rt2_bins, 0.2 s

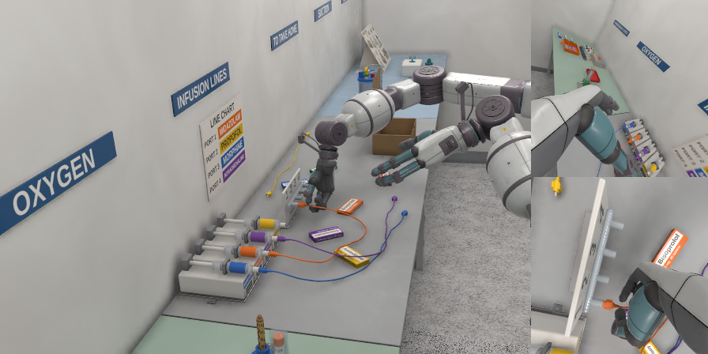R 878 -115 74, 38 76 -53, -27 -45 -85, 6, tips 24 39 133, 26 77 135, 8 55 93. L 638 268 380, 75 -49 -44, -46 -87 18, 119, tips 21 13 152, 30 -130 154, 6 -130 154. Base. Camera 720 1641 907, 15 -91 -38, -99 -14 -7

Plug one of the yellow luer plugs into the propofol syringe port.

0 126 126 130 128 128 128 242 128 128 128 128 128 128 128 128 128 128 128 128 128 128 128 0 128 128 128 128 128 128 128 128 128 128 128 128
